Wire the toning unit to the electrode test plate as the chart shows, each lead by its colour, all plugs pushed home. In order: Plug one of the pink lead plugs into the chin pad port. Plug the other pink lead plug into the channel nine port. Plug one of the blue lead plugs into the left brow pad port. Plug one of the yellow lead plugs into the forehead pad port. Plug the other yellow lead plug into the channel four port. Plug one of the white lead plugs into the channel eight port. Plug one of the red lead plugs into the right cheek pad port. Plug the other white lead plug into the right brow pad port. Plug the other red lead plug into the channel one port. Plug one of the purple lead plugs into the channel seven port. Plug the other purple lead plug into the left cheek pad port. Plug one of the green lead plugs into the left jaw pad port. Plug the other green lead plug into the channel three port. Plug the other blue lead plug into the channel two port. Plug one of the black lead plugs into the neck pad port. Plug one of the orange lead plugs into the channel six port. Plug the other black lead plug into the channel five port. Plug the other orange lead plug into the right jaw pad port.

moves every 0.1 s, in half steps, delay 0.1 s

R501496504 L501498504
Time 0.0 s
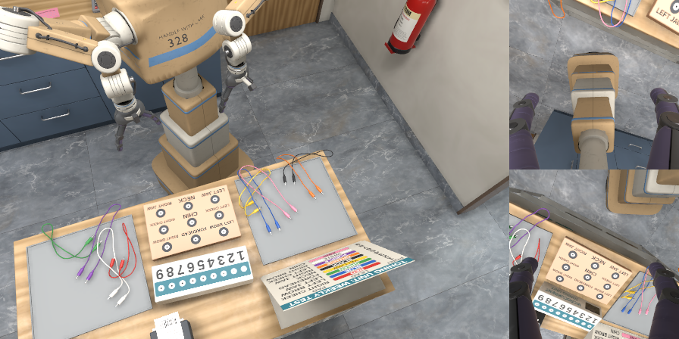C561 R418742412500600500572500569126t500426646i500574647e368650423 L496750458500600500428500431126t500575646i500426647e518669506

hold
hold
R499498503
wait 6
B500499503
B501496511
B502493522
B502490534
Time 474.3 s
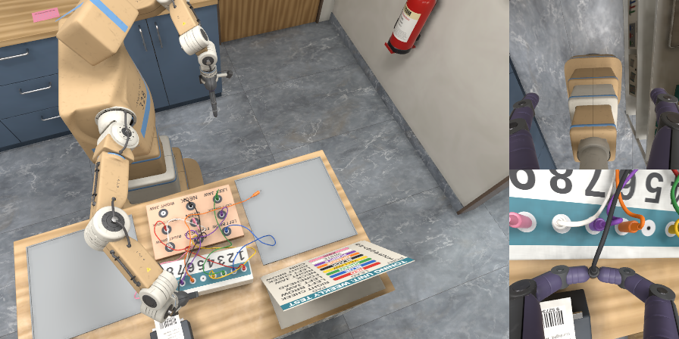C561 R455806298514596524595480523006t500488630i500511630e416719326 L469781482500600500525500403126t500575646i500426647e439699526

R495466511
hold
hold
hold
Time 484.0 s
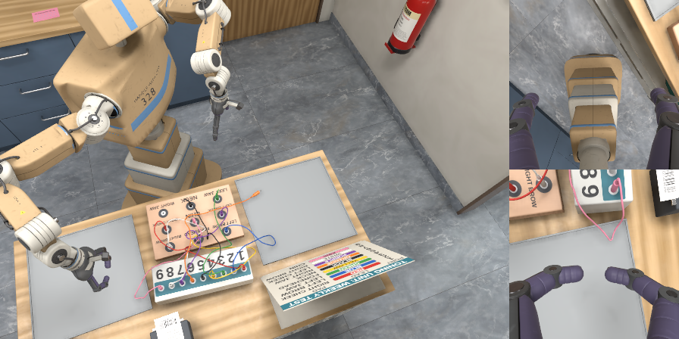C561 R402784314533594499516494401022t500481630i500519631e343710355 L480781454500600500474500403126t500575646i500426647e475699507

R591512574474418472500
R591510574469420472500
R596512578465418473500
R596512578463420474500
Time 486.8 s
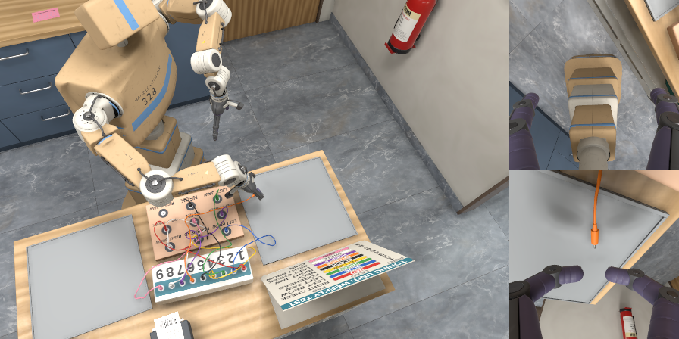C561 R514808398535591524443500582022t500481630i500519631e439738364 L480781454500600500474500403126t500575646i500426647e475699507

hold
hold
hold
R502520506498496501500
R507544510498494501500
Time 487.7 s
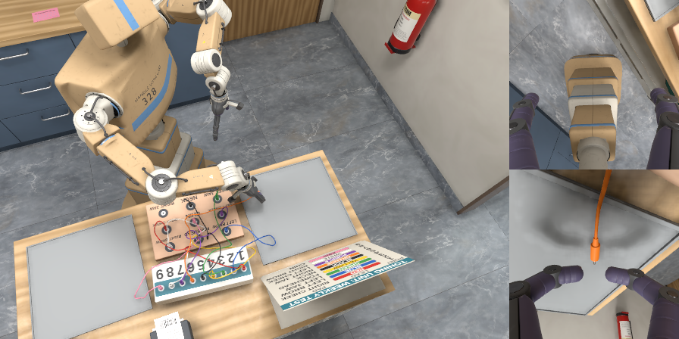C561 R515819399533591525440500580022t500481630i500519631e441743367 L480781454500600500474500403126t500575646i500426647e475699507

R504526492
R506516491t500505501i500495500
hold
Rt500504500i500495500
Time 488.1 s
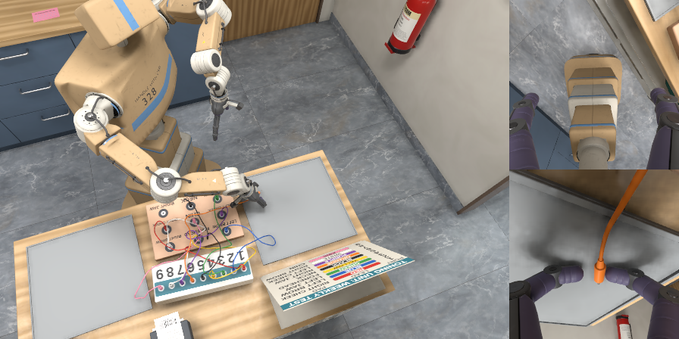C561 R517826398534591525440500580020t500482630i500518630e442747370 L480781454500600500474500403126t500575646i500426647e475699507

R496500501t500503500i500495500
Ri500495500
R496500501t500502500i500496500
Rt500500499i500497498
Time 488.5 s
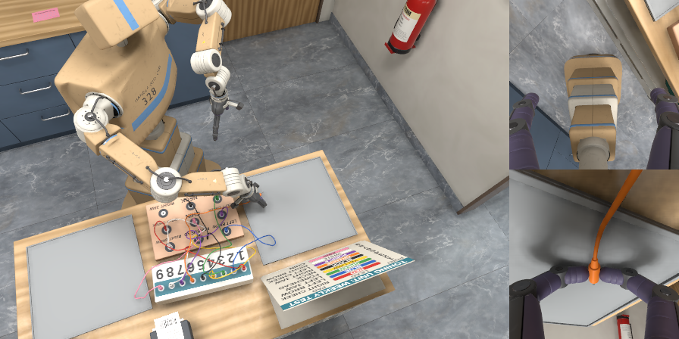C561 R517826397534591525440500580009t500487630i500512630e442747370 L480781454500600500474500403126t500575646i500426647e475699507

Rt500506496i500489493
Rt500511493i500482488
hold
hold
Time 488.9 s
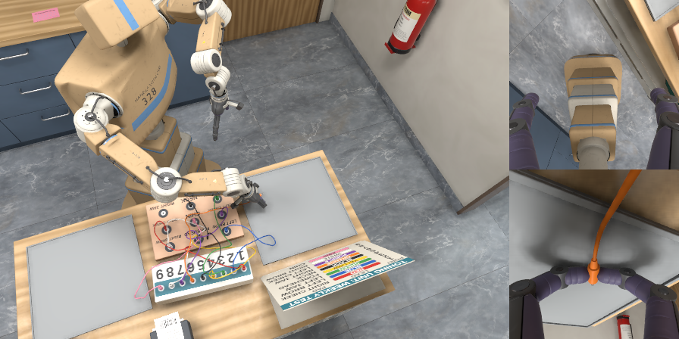C561 R517827397534591525440500580007t500488628i500511629e442747370 L480781454500600500474500403126t500575646i500426647e475699507

Rt500511493i500482488
Rt500513493i500480488
hold
hold
R497472502503504501500
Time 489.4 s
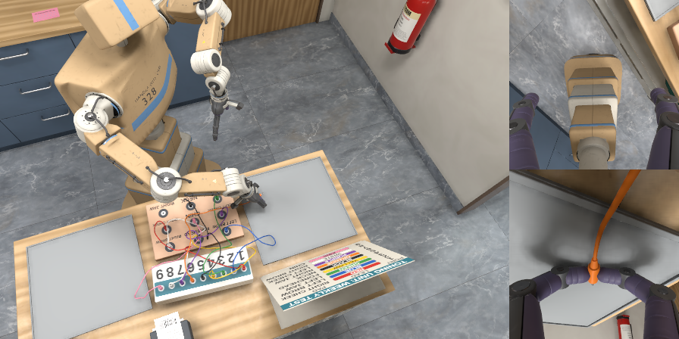C561 R517827397534591525440500580006t500488629i500511630e442747370 L480781454500600500474500403126t500575646i500426647e475699507

R497440502506512501500
R497414502516536506500
R491402501528562510500t500511492i500481487
R476402500537574511500t500513491i500479485
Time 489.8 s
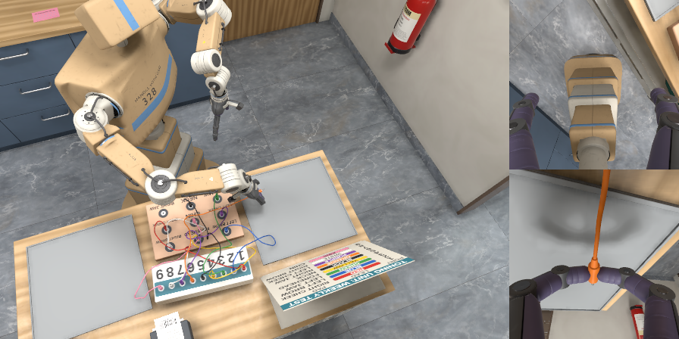C561 R517814397536590526457491590006t500488629i500511630e440743366 L480781454500600500474500403126t500575646i500426647e475699507

R458408495541576514500e455488451
R432430488543576514500e432496439
R411456483545574513500e410514435
R400478481548572514500e394524439
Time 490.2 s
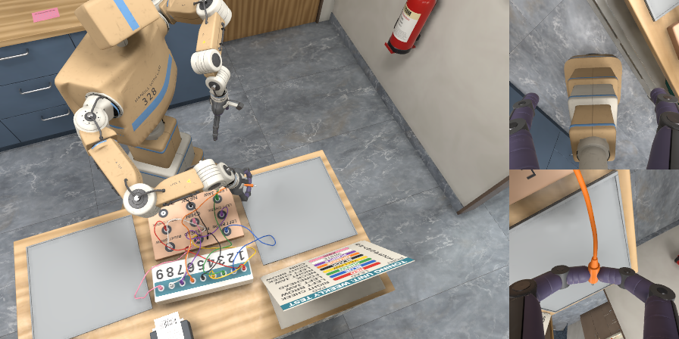C561 R506797395545585529513462591006t500488629i500511630e429741355 L480781454500600500474500403126t500575646i500426647e475699507

R397492480549570512500e382518447
R394498480552570513500e367506453
R393498481555570513500e355486461
R397498483558564514500
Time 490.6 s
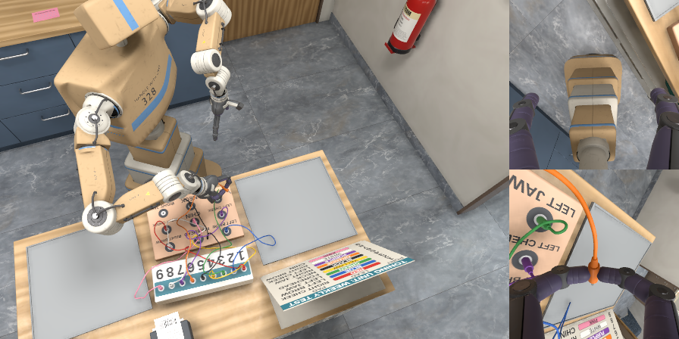C561 R484795390555577532558438553006t500488629i500511630e402744343 L480781454500600500474500403126t500575646i500426647e475699507

R397500483561562512500
R397500483563560511500
R397498483566558511500
R397498480569556509500
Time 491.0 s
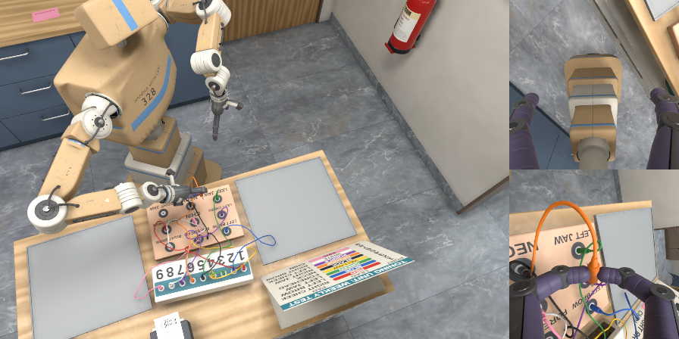C561 R462796386564567537575434491006t500488629i500510630e372730340 L480781454500600500474500403126t500575646i500426647e475699507

R398498477571554508500e435424532
R402502477571550505500e456458525
R405512477574546506500
R416532480574540503500
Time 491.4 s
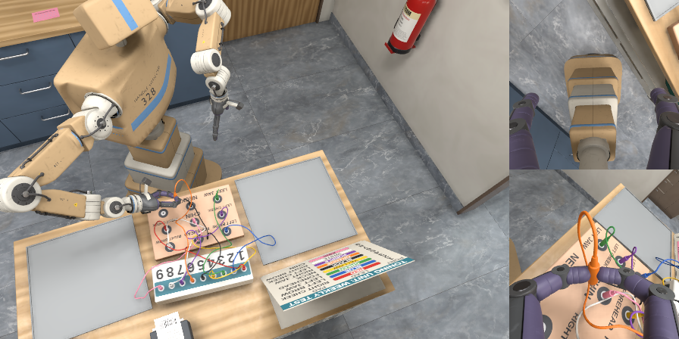C561 R441796381576551540563460433005t500488629i500510630e357713346 L480781454500600500474500403126t500575646i500426647e475700507

R432548485570536501500
R455556494552524501500
R479552502532512500500
R493530504
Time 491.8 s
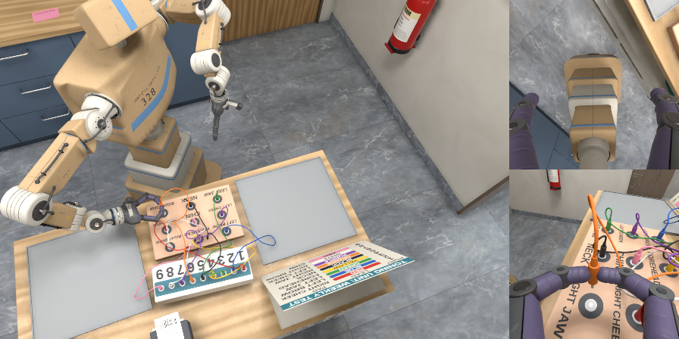C561 R429806378584534542546497411005t500488629i500510630e360724344 L480781454500600500474500403126t500575646i500426647e475700507

hold
Rt500511494i500483490
Rt500507497i500488494
R499498503i500489495
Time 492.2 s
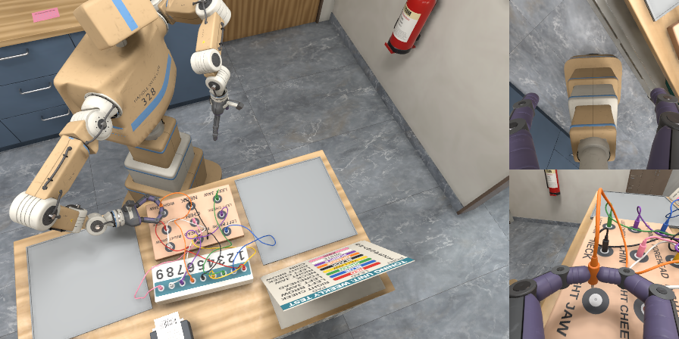C561 R429809378585532542545500410005t500488629i500510630e362730343 L480781454500600500474500403126t500575646i500426647e475700507

Ri500489494
R499506498502500496500
R497512495503500493500
R494516494503500491500
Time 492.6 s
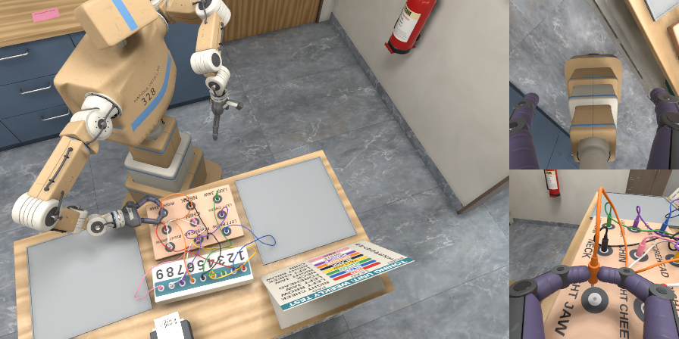C561 R429810378585531542545500410006t500488630i500510631e363732342 L480781454500600500474500403126t500575646i500426647e475700507

R494516494503500491500
R496512498i500488493
R498508501i500489494
R499506503
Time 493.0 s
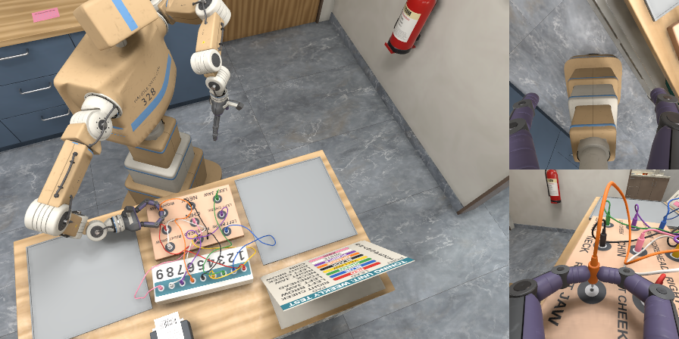C561 R428813376586526543545499411006t500488630i500510631e367740342 L480781454500600500474500403126t500575646i500426647e475700507

R499506503
R498506504
R498506504
hold
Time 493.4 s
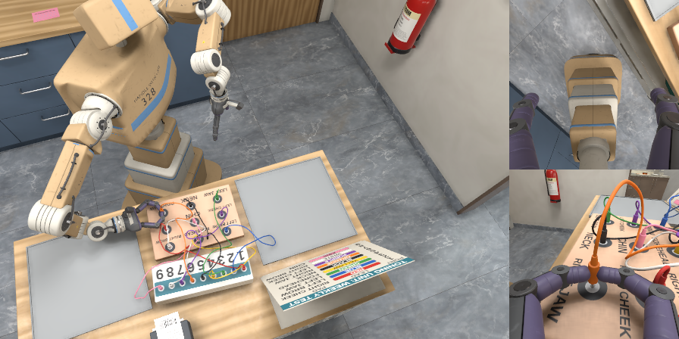C561 R428815376587526543545499411006t500488630i500510631e367742342 L480781454500600500474500403126t500575646i500426647e475700507

R499500503t500508495i500486492
Rt500510494i500484490
Rt500511493i500482489
Rt500513492i500480487
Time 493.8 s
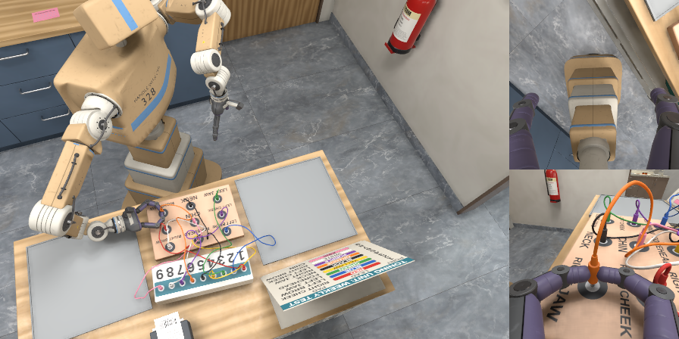C561 R428815376587526543545499410006t500488630i500510631e368743342 L480781454500600500474500403126t500575646i500426647e475700507

Rt500514491i500479485
R499500503t500515490i500478484
R499510503
R499520503
